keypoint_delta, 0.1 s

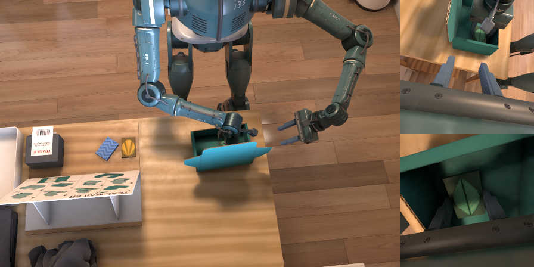R 143 1548 557, 1 100 0, 15 0 -99, 54. L 327 1405 536, -70 70 -9, -14 -1 99, 45. Base. Camera 2323, 2 93 36, 100 -2 0

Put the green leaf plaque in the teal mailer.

R500500500498500514502500485 L500500500 B500500500
